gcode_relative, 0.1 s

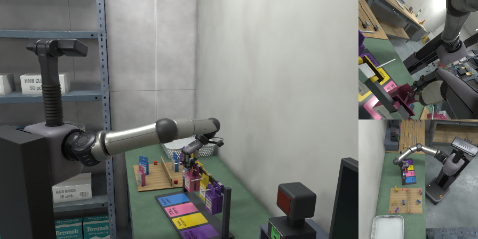R 410 -383 204, -6 5 -100, -83 55 8, 0, tips 13 33 104, 20 44 105, 5 44 105, -8 36 48. Base. Camera -597 -968 721, 82 52 -26, 54 -84 1

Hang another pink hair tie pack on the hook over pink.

G4 P0
